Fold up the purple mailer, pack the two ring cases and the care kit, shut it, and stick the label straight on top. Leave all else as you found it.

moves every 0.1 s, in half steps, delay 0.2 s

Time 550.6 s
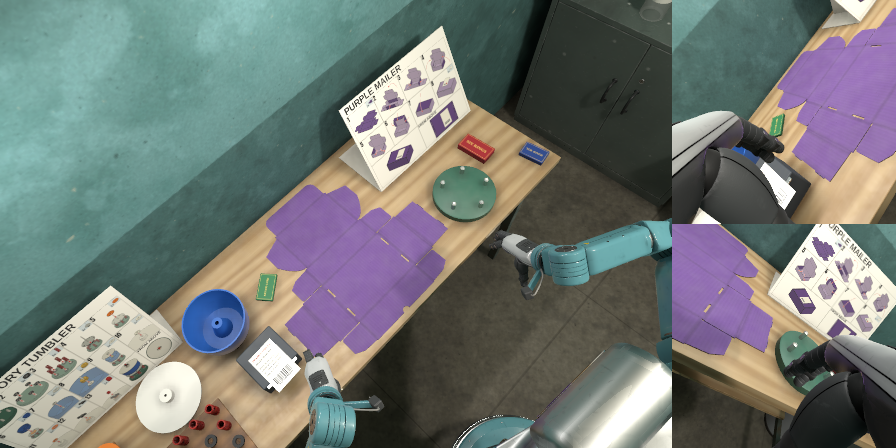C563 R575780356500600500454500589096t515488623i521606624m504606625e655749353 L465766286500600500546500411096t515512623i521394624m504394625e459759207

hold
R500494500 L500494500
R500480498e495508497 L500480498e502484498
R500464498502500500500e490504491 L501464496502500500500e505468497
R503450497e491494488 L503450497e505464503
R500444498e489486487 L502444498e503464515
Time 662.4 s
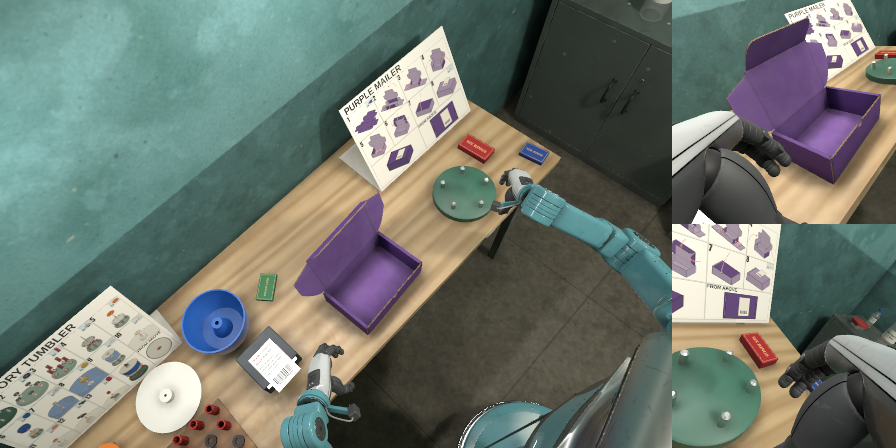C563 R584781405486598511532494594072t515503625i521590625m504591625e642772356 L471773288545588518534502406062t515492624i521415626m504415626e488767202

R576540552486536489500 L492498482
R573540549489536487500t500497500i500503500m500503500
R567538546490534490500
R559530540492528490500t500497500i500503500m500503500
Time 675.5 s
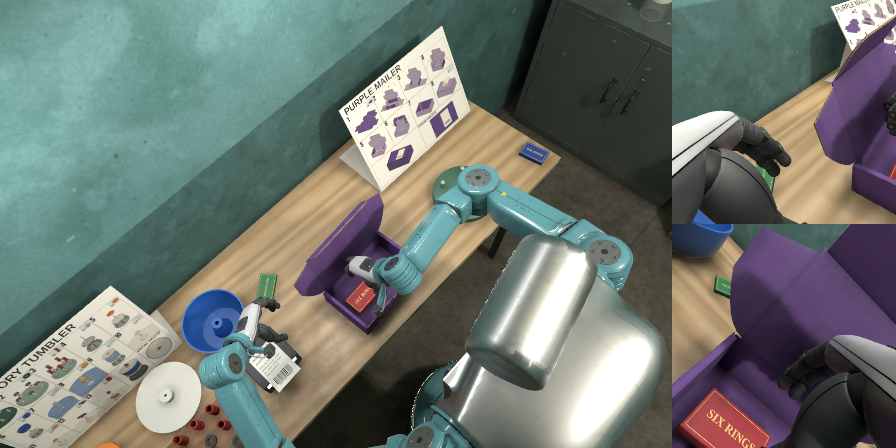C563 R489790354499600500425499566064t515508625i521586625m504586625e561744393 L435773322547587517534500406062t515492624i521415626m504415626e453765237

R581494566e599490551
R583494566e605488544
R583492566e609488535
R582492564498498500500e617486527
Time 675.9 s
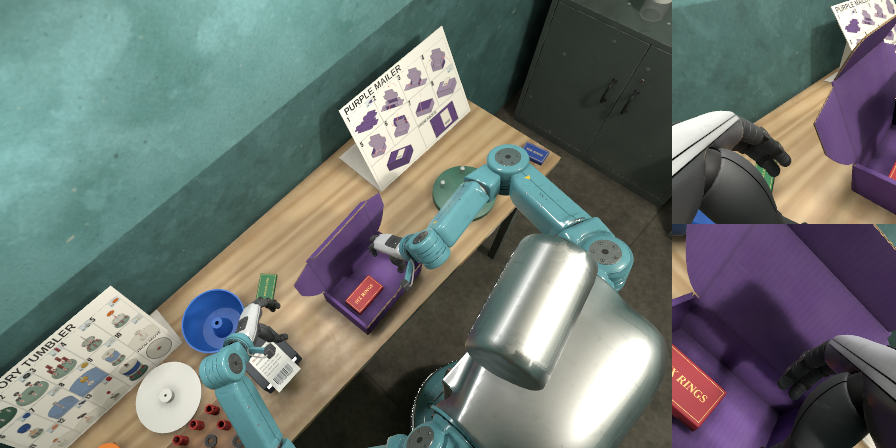C563 R508787370500600500424499565064t515508625i521586625m504586625e581742403 L435773322547587517534500406062t515492624i521415626m504415626e453765237

R581492566e621482517
R581492566e623478508
R581492566e624478496
R581494568e624474485
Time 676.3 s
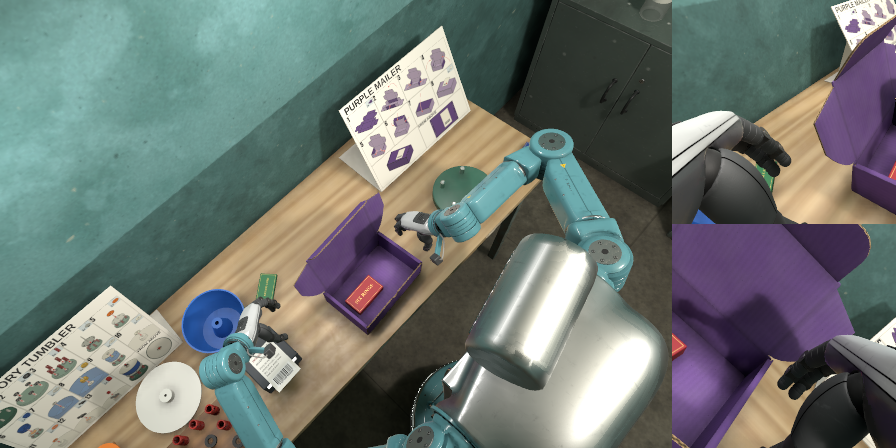C563 R523786381499600500424500565064t515508625i521586625m504586625e607739407 L435773322547587517534500406062t515492624i521415626m504415626e453765237

R580496570
R578496571500498498500
R576496573
R575498575
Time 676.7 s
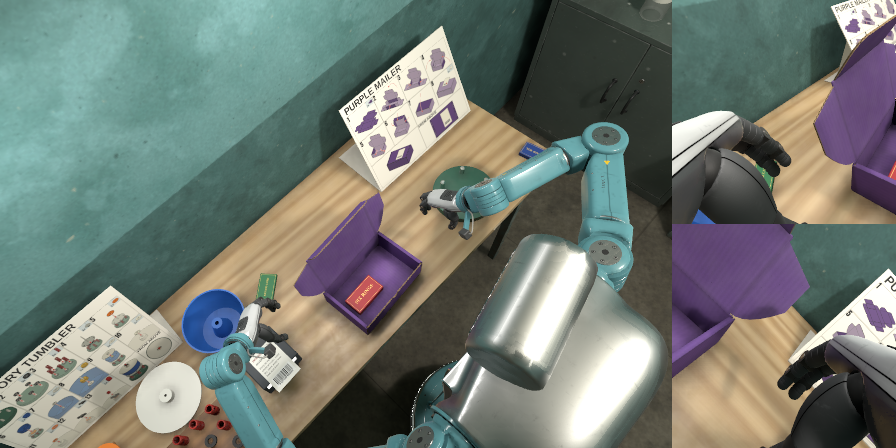C563 R540784396500600500423500564064t515508625i521586625m504586625e633734402 L435773322547587517534500406062t515492624i521415626m504415626e453765237

R575500575500500500500
R576502573t500497500i500503500m500503500
R579506567500498500500
R582508564
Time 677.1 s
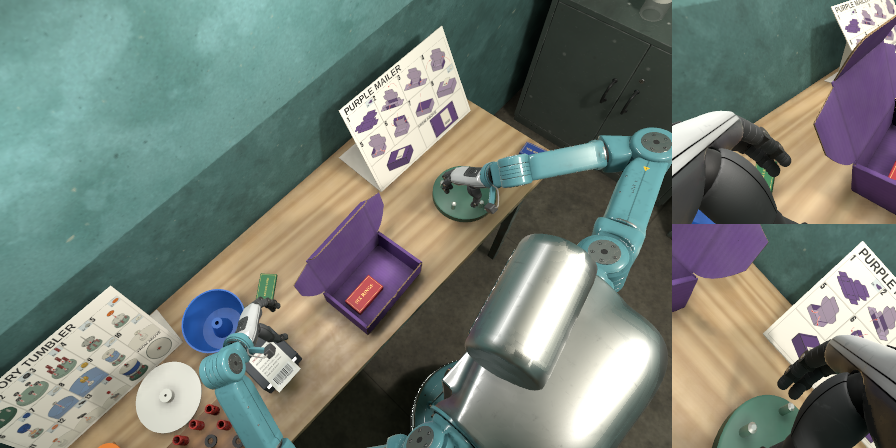C563 R556784411500600500423500564064t515508625i521586625m504587625e650729392 L435773322547587517534500406062t515492624i521415626m504415626e453765237

R583510560t500496500i500503500m500503500
R583512558
R585514558500498500500t500494500i500505500m500505500
R585512558t500497500i500503500m500503500
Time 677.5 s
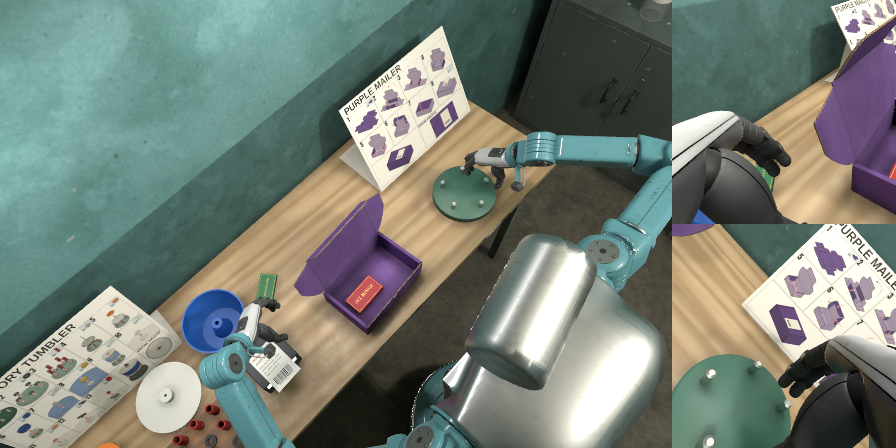C563 R576786426500600500422500563073t515503625i521591625m504591625e660725382 L435773322547587517534500406062t515492624i521415626m504415626e453765237

R585512558t500495500i500505500m500505500e523496472
R584512556i500503500m500503500
R584512556502498500500t500495500i500505500m500506500
R586514557t500497500i500503500m500503500
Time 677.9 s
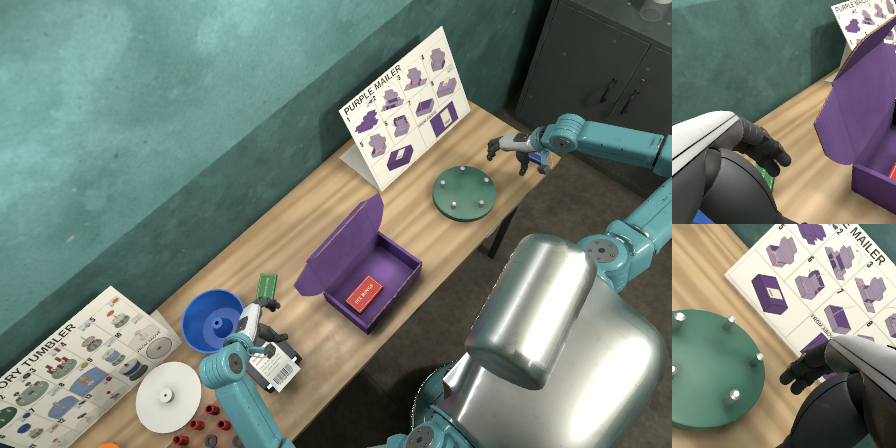C563 R594789438499600499422500562084t515497625i521596625m504596625e665724376 L435773322547587517534500406062t515492624i521415626m504415626e453765237

R585514558500498498500t500495499i500505500m500505500
R583514558500498498500t500497500i500503500m500503500
R580512555t500495499i500504499m500505500
R575510550t500498500i500501500m500502500
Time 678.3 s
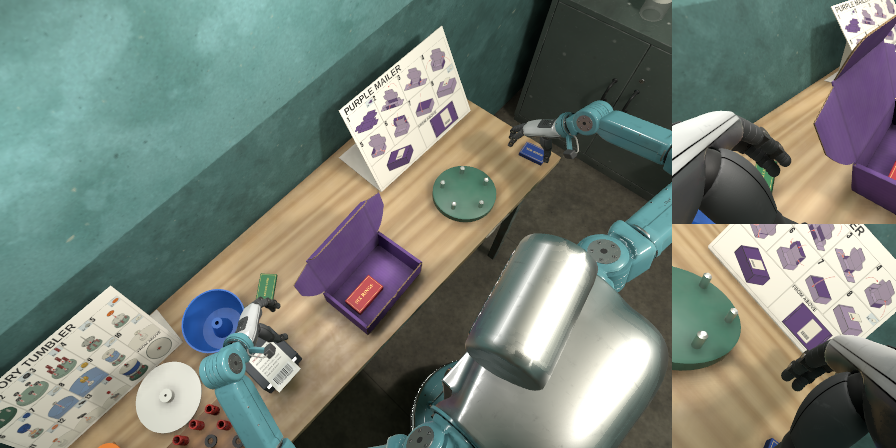C563 R611791450499600500421500561095t515492624i521603625m504601625e665725376 L435773322547587517534500406062t515492624i521415626m504415626e453765237

R559508540500498498500t500497499i500503499m500504500
R542506530
R523504516
hold
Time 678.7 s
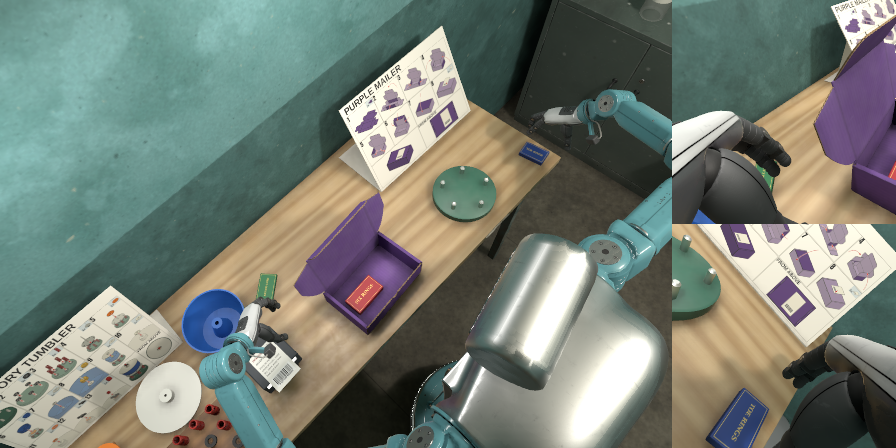C563 R624793458500600500420500560096t515489623i521605624m504606625e663727380 L435773322547587517534500406062t515492624i521415626m504415626e453765237

hold
hold
R492514500t500502501i500498501m500498500
R482526500
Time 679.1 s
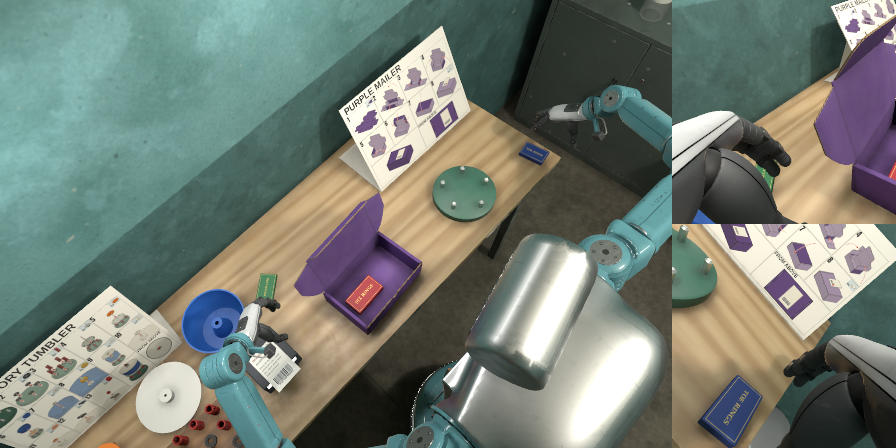C563 R625793459500600500420500560096t515488623i521606624m504606625e662727380 L435773322547587517534500406062t515492624i521415626m504415626e453765237

R469542499
R466550498i500499500m500498500
R469550499t500501500
R480544499t500503501i500497501m500498500
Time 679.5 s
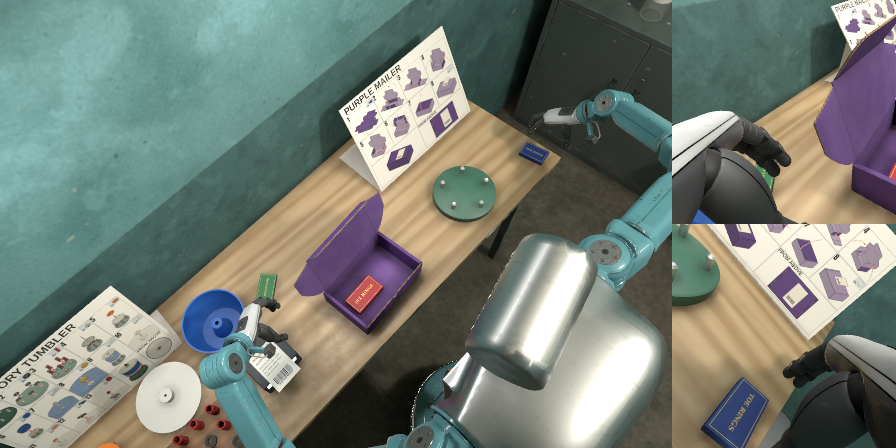C563 R620801459500600500420500560096t515490624i521603625m504604625e660728383 L435773322547587517534500406062t515492624i521415626m504415626e453765237

R490540500t500504501i500496501
R496536499t500508502i500493501m500497500
R498532500t500502500i500499500m501500500
R500526500t500503500i499500500m500498500
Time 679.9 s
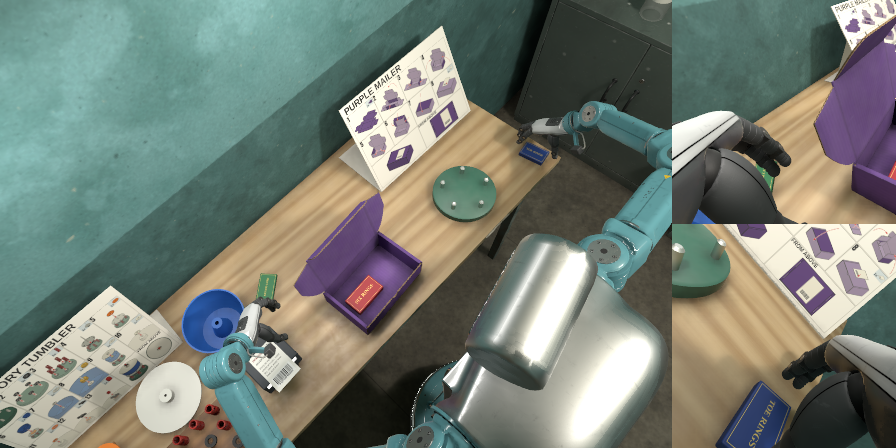C563 R617810459500600500420500560090t515494625i521598626m504602625e657730386 L435773322547587517534500406062t515492624i521415626m504415626e453765237

R500516500t500498499i500502499m500498500
Rt500501500i500498500
R500500500t500498500i500501500
Rt500502500i500498500m500497500
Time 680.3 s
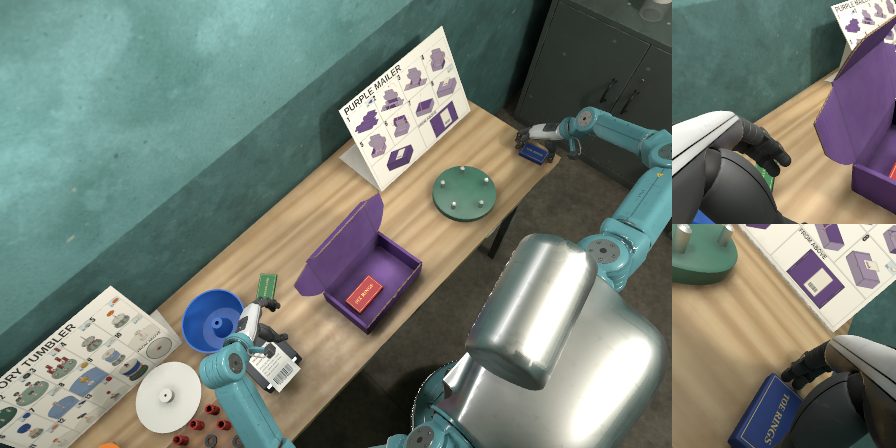C563 R617814459500600500420500560088t515496625i521598626m504600625e656730387 L435773322547587517534500406062t515492624i521415626m504415626e453765237

Rt500507500i500493500m500492500
Rt500510500i500490500m500488500
Rt500509499i500490499m500488500
Rt500509499i500490499m500488500
Rt500502500i500502500m500501500
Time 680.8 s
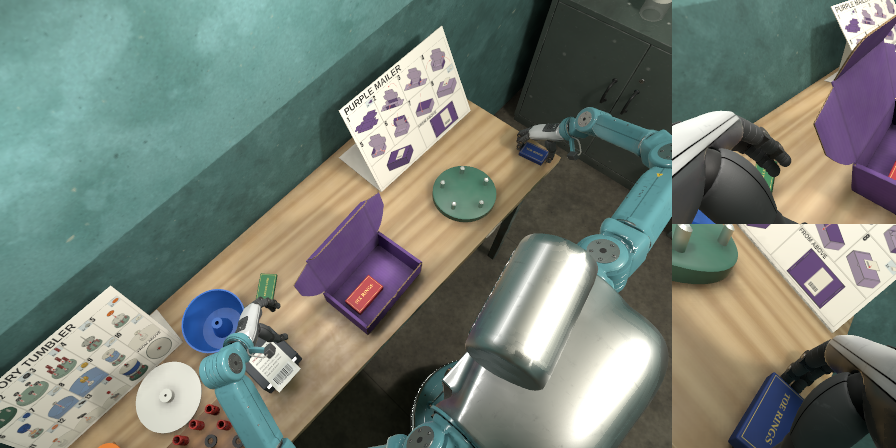C563 R617814459500600500420500560073t516503625i521590626m504590625e656730387 L435773322547587517534500406062t515492624i521415626m504415626e453765237

Rt500508501i500501501m500501500
Rt500513501i500498501m500500499
Rt500511501i500494501m500497500
Rt500511500i500491500m500493499
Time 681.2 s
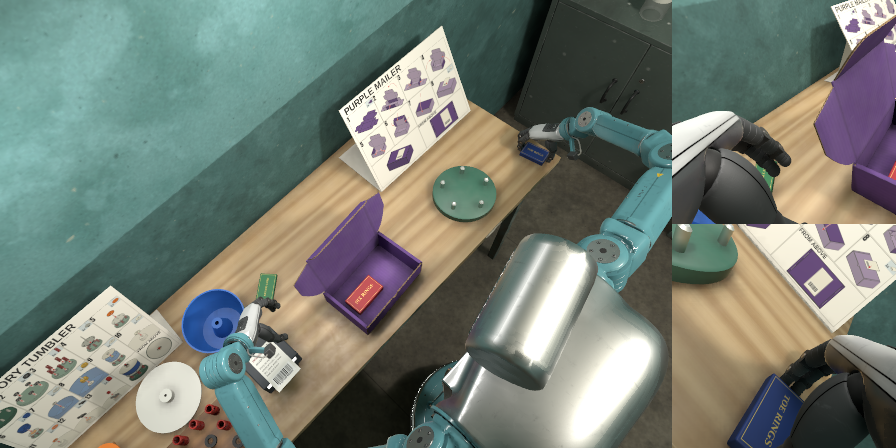C563 R617813459500600500420500560072t516504625i521591626m504590626e656730387 L435773322547587517534500406062t515492624i521415626m504415626e453765237

Rt500510500
Ri500492500
Ri500494500m500495500
hold
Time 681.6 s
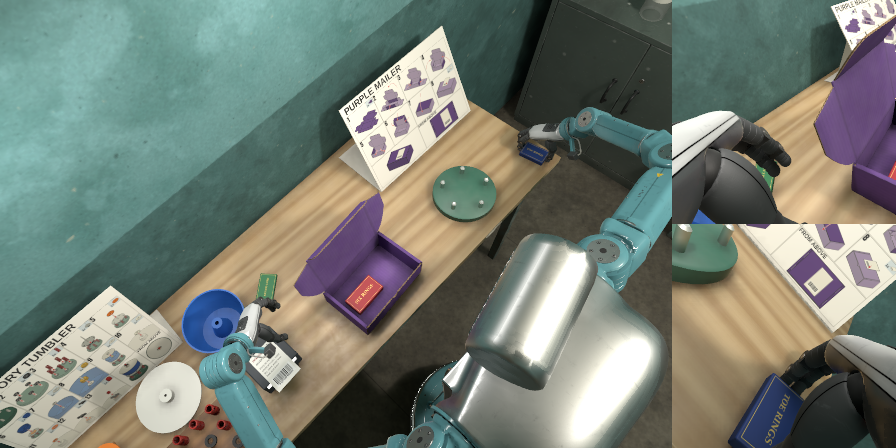C563 R617813459500600500420500560070t516504625i521589626m504589625e656730387 L435773322547587517534500406062t515492624i521415626m504415626e453765237

R500490500 L494502509499504506500
R500472500 L484504523499508514500
R504454501 L478512542498514526500
R510444500 L476526562497522538500
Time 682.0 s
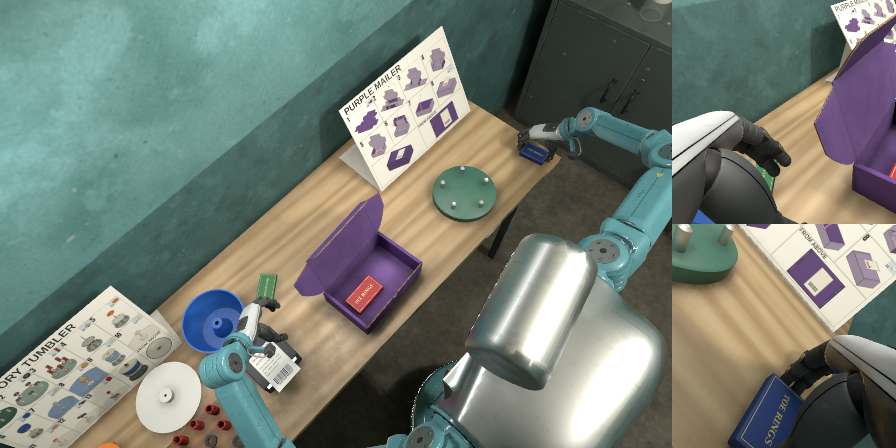C563 R617811459500600500420500560070t516504625i521589626m504589625e657730386 L433773324543589515531501405062t515492624i521415626m504415626e452765240

R521438499 L476536570497524540500t500501500i500499500m500498500
R527430492e529494472 L479540565496520536500
R505434477500500502500 L485534550498514528500t500504500i500496500m500496500
R461454454 L490526533499510520500
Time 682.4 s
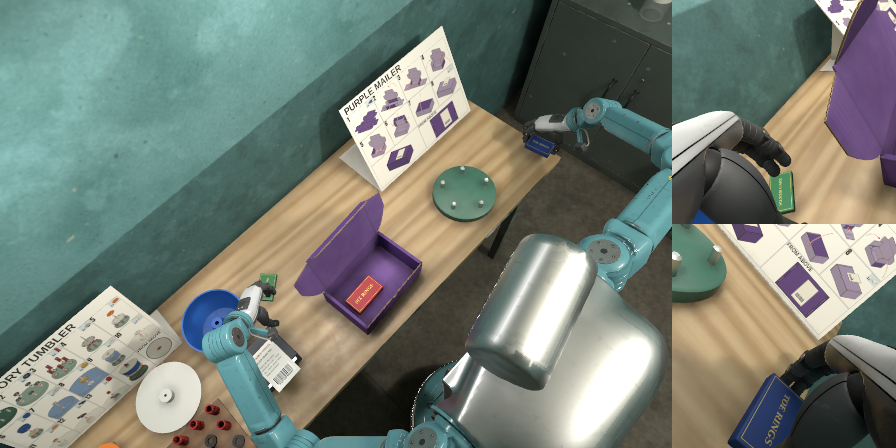C563 R620800459500600500420500560070t516504625i521589626m504589625e661727381 L428779335523597509517505402063t515492624i521415626m504414626e451763252

R427474440500502500500 L490520524498508516500t500505500i500495500m500495500
R414482435 L489520522499506514500t500504500
R412486435 L490518524499508514500t500505500i500495500m500495500
R412488435 L491520523499508514500t500504500
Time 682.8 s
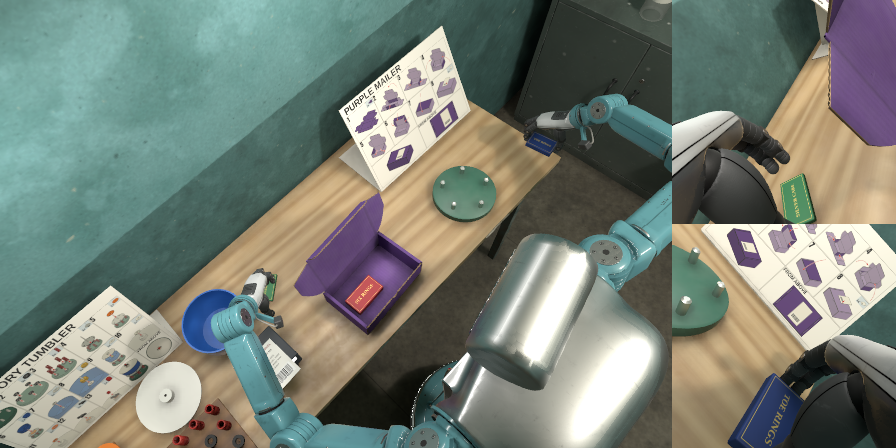C563 R611791449500600500421500561070t516504625i521589626m504589625e666725375 L425785342510599506509505401072t515496625i521410626m504410626e452763257

R412492435498502502500 L488520524499508514500t500505500i500495500m500495500
R415494433 L486522524501508515500
R415496431e488510518 L486522526501508515500t500505500i500495500m500495500
R415496431500502500500e484516523 L488522524499508514500
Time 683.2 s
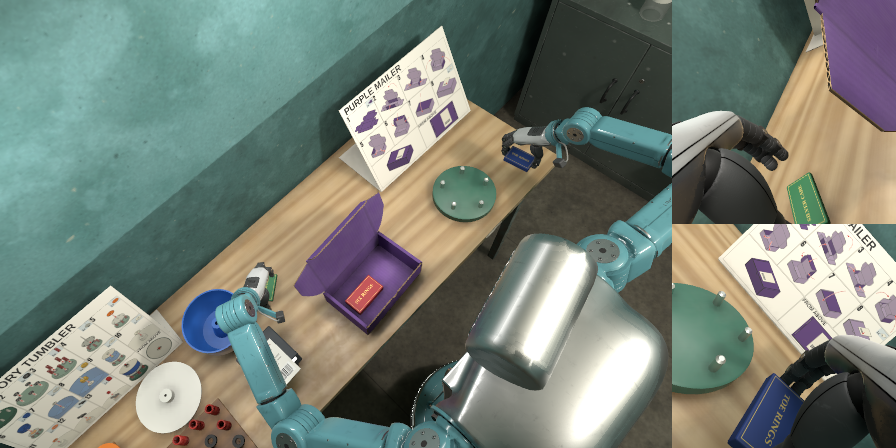C563 R593789435500600500421500562070t516504625i521589626m504589625e665723376 L423789347500600505502505400083t515502625i521404626m504404626e452763261

R415496433 L488520524498508516500t500505500i500495500m500495500
R415500431500502502500 L488524524498508516500
R413500433 L488522526499506514500t501504499i500496499m500495500
R413500433 L488520524499506512500
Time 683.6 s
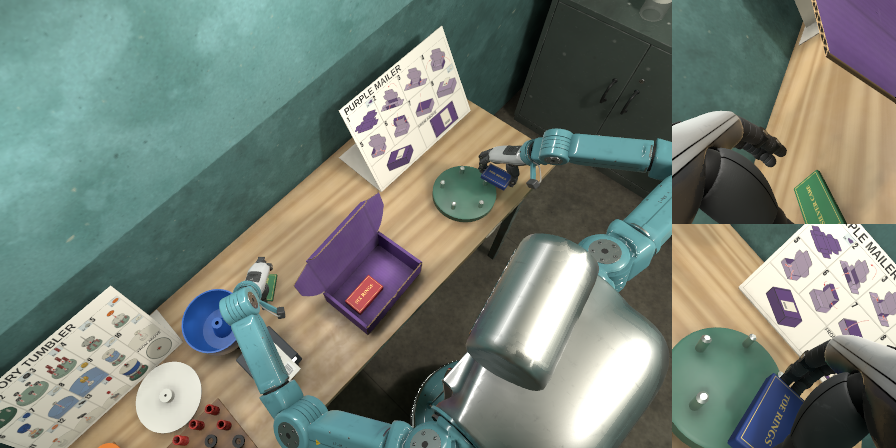C563 R575788421500600500422500562070t516504625i521589626m504589625e660726383 L420794353490599505496504400095t515508624i521398625m504399626e453763266

R412500435498502500500 L489516520499506512500t500503499i500498499m500497499
R412502435 L493514515500506510500
R412502435500502500500 L496510509m500499500
R412502435 Li500499500
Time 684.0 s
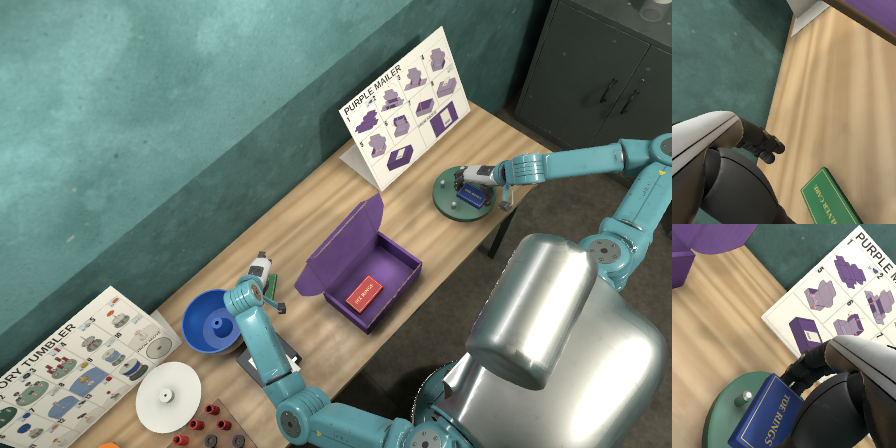C563 R554788405500600500423500563070t516504625i521589626m504589625e646731395 L417798357480598505490503400096t515512623i521395624m504394625e455763270

R412502437
R412502437e378526538
R412502435500502500500e372522528
R412500435e369520517
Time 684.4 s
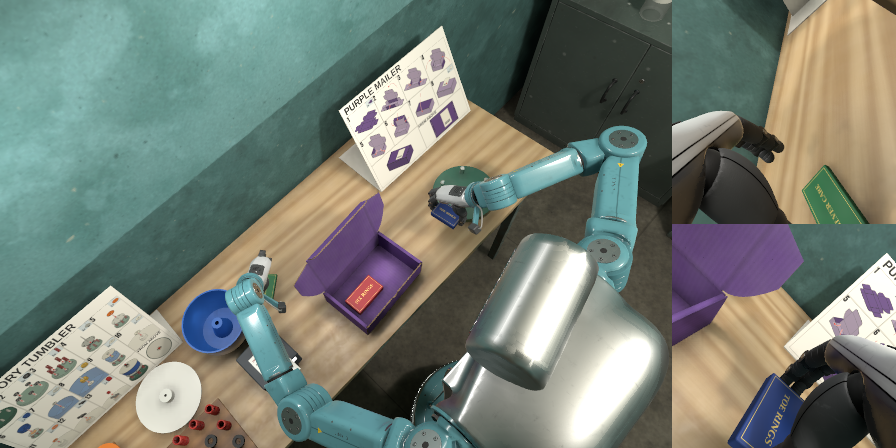C563 R536789392500600500423500564070t516504625i521589626m504589625e623738405 L416798358480598505490503401096t515512623i521394624m504394625e455763270

R412500435e370520503
R414502437500502500500e375520492
R414502437e379516481
R418502438e389512475
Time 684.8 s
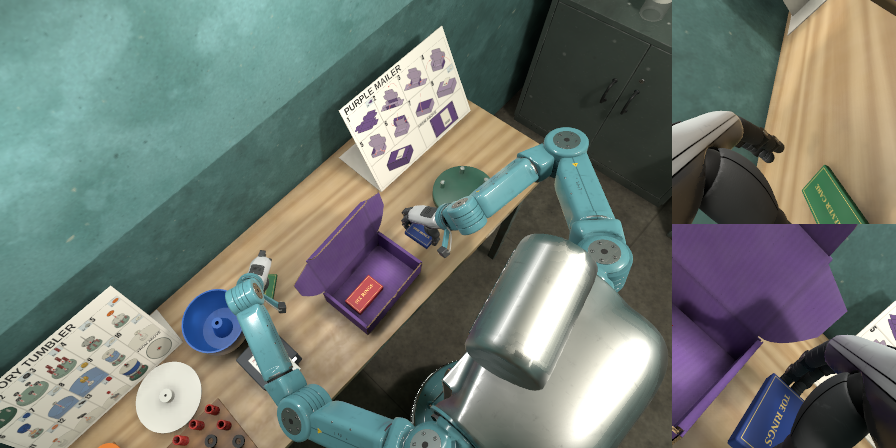C563 R519789380500600500424500565070t516504625i521589626m504589625e596742406 L416798358480598505490503401096t515512623i521394624m504394625e455763270

R430500447
R446500459
R465500474500500502500
hold
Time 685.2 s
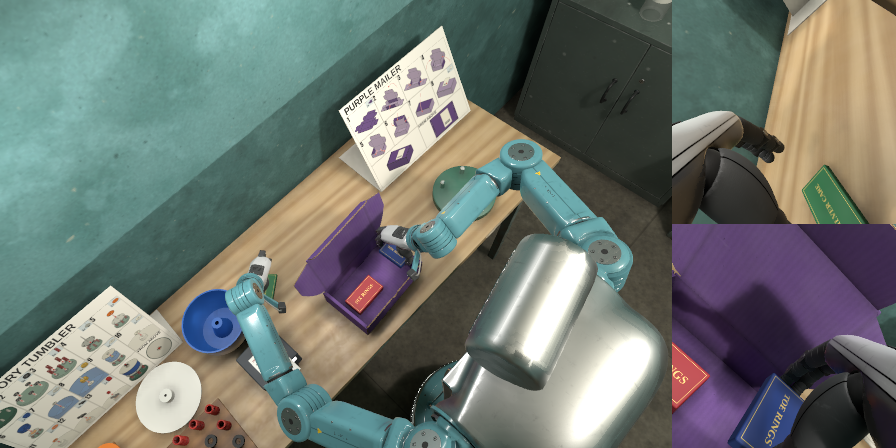C563 R503789368500600500424500565070t516504625i521589626m504589625e576744401 L416799358480598505490503401096t515512623i521394624m504394625e455763270

hold
hold
R500500500
L500500500
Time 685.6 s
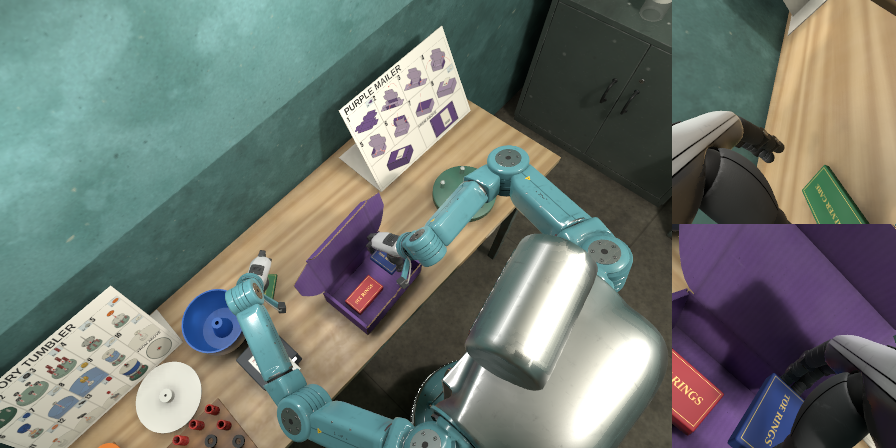C563 R500789366500600500425500566070t516504625i521589626m504589625e574745400 L416798358480598505490503401096t515512623i521394624m504394625e455763270

L502500498
hold
hold
hold
R500520500
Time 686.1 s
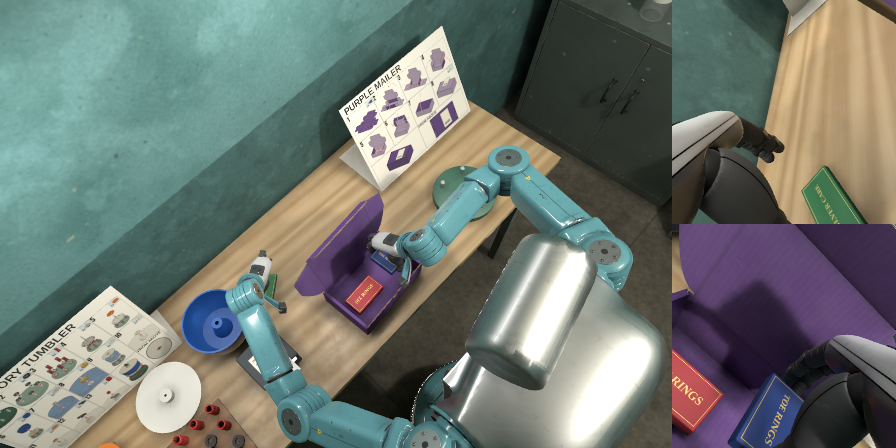C563 R500789366500600500424500566070t516504625i521589626m504589625e574745400 L417798358480598505490503401096t515512623i521394624m504394625e455763270

R500542500500502500500
R500562500
R498570502e504530493
R500568500
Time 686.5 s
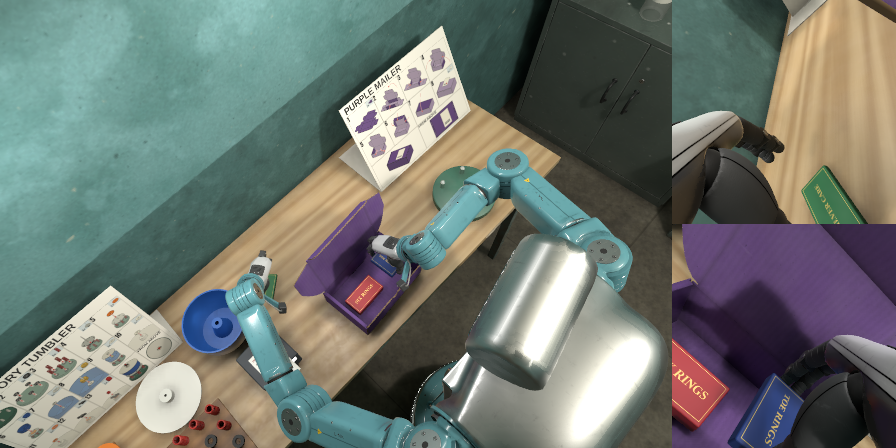C563 R500799366500600500425500566070t516504625i521589626m504589625e574749399 L417798358480598505490503401096t515512623i521394624m504394625e455763270

R500558500
R500546500 L500498500
R500536500t500509500i500495500m500497500
R500520500t500503500i500498500m500499500
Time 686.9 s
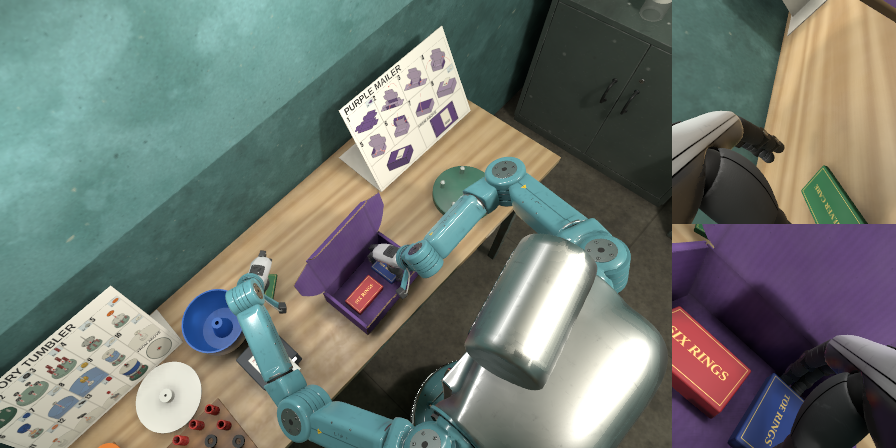C563 R500810366500600500425500566070t516504625i521589626m504589625e575755397 L417798358480598505490503401096t515512623i521394624m504394625e454763270

R500508500t500499500i500501500m500501500
Rt500499500i500501500m500501500
Rt500498500i500502500m500502500
Rt500498500i500503500m500503500
Rt500495500i500505500m500506500
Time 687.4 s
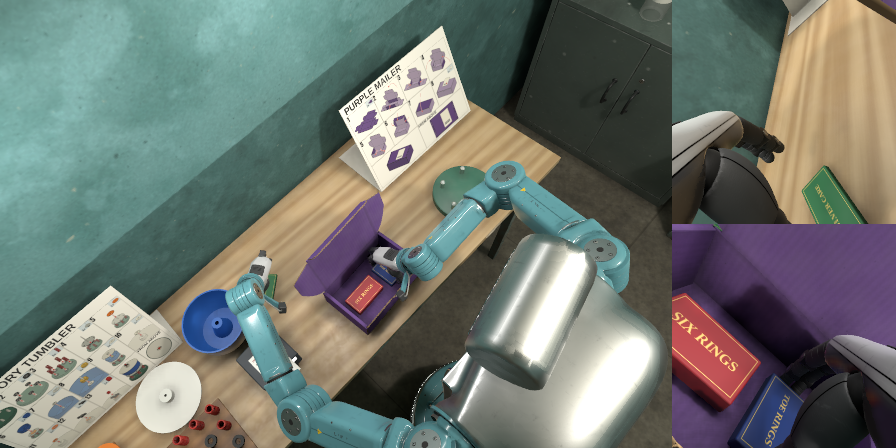C563 R500812366500600500425500566074t515502624i521591626m504591625e576756397 L417798358480598505490503401096t515512623i521394624m504394625e454763270

Rt500497500
Rt500498500i500503500
hold
hold
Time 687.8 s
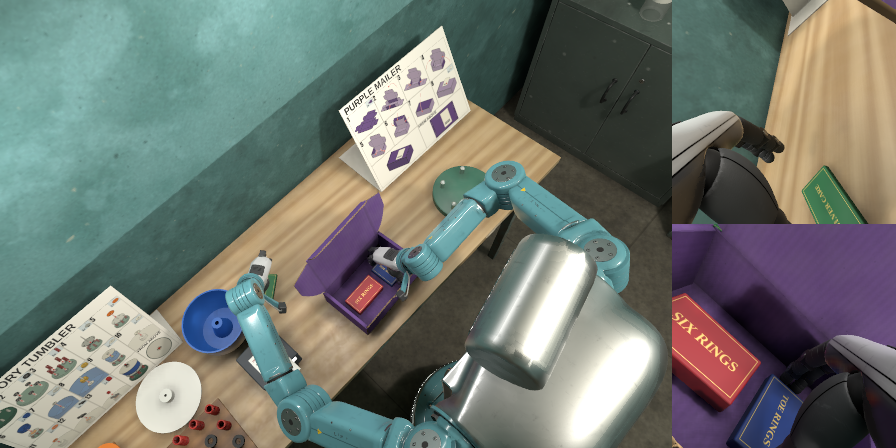C563 R500812366500600500425500566084t515497624i521596626m504596625e576756397 L417798358480598505490503401096t515512623i521394624m504394625e454763270

hold
R500480500 L498512502t500499501i500501501m500501500
R500458500 L495524503t501500500i500501500m500500499
R500438500e492464508 L493538505m500500499
R500428500 L492544506t500498501i500501501m500502500
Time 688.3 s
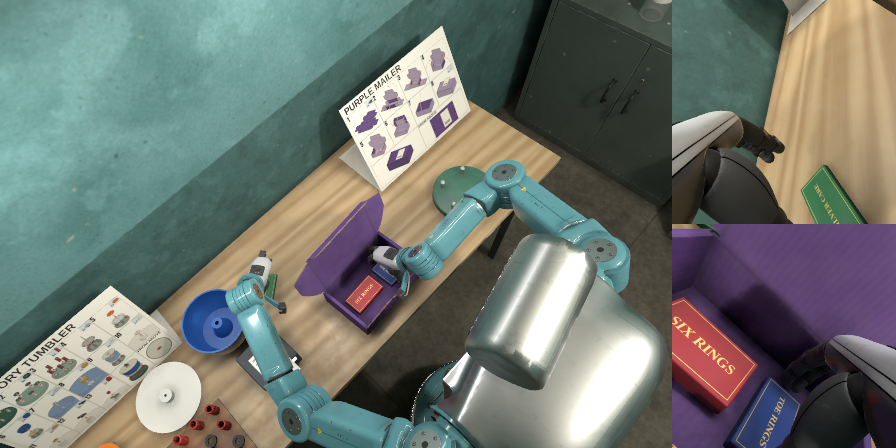C563 R500807366500600500425500566084t515497624i521596626m504597625e575754397 L416801358480598505490503401096t515512623i521396624m504394625e455764271

R502420502 L495546505
R509422506498500502500 L498542502t499497501i500503501m500504501
R526428522482500514500 L498536502500500502500t500495501i500505501m500502500
R542440540467500529500e624486541 L498532502m500503500
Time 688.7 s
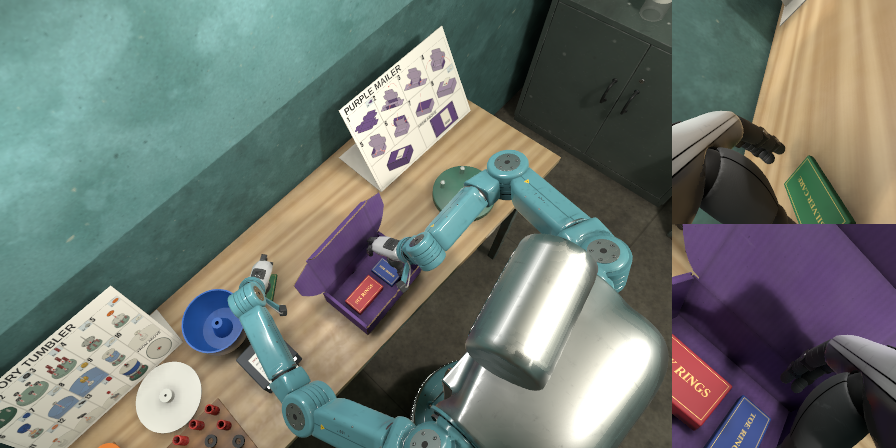C563 R501790367498600498425500566084t515497624i521596626m504597625e575746400 L415811359480598505490503401096t515509624i521398625m504397625e457766273

R550454550459500534500t500504500i500498500m500499500e652492535 L500520502t500492500i500508500m500507500
R547466548462500530500t500502500m500498500e646496517 Lt500489500i500511500m500512500
R534478539472500524500i500499500m500499500e614496504 Lt500490500i500510500m500512500
R523486532479500518500t500505501i500496501m500497500 Lt500492500i500510500m500512500
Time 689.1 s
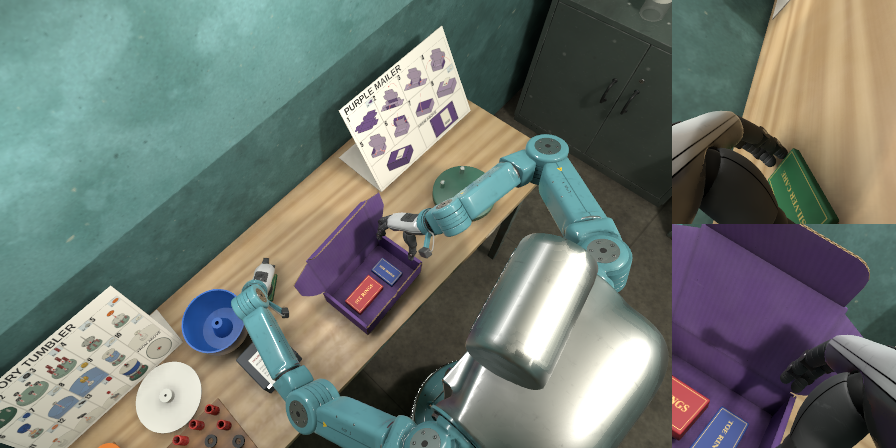C563 R510781376476593472425500566080t516500625i521595626m504595625e603744406 L415814359479598504490502401078t515500624i521408626m504407625e458767274

R518494531482498514500t500504500i500496500m500495500 Lt500498500i499500500m500499500
R518496531482498514500m500495500 Lt500492501i500502500m500499500
R520496529482500514500t499502499m500495500 Lt500486501i500504500m500501500
R518496531482500514500t499503500i500497500m500495500 Lt500486501i500507501m500503500
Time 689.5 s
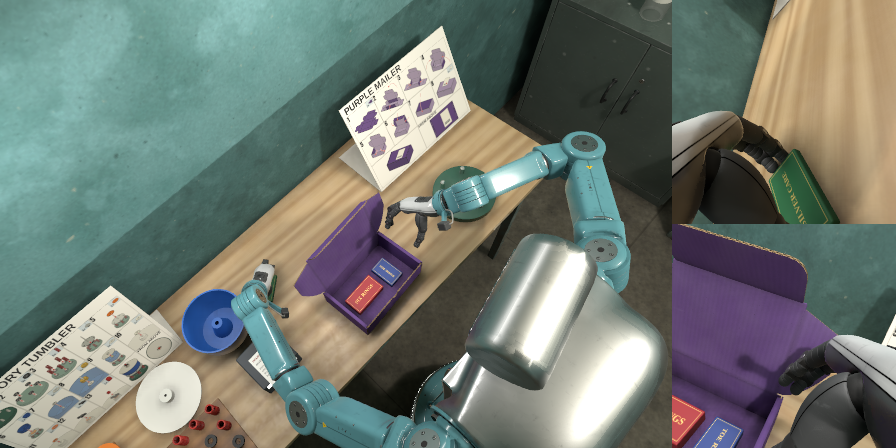C563 R514779381466585460424500565072t516504625i521590626m504591625e618743405 L415814359479598504490502401077t515500624i521408625m504408625e458767273

R518498531484500515500t500504500i500496500m500495500 Lt501487501i500508501m500505500
R518496531484498515500t500505500m500495500
R518496529482498514500i500496500m500495500
R518496529482500514500t500504500i500496500m500495500
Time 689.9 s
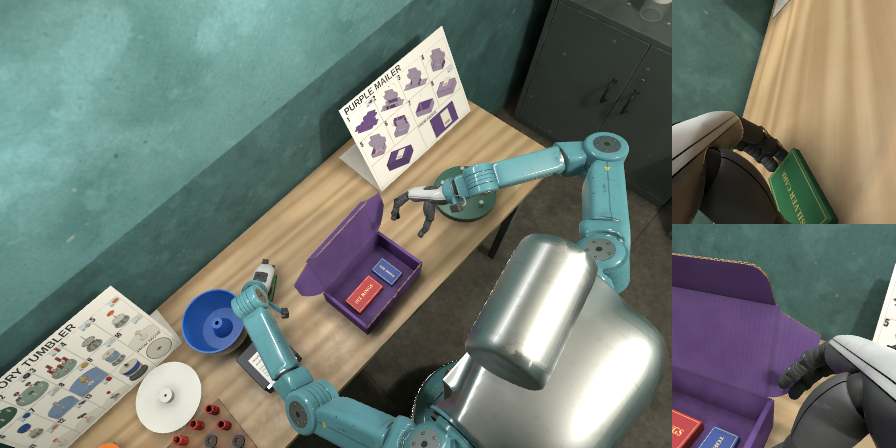C563 R517778387459577452424500565063t515508625i521587626m504585625e628742402 L415814359479598504490502401076t515499625i521409626m504408625e458767274

R518498529483500512500t500504500i500496500m500495500
R518498531483498512500t500504500i500496500m500495500
R518498531482498514500t500504500i500495500m500496500
R518498531482500514500t500504500i500495500m500495500
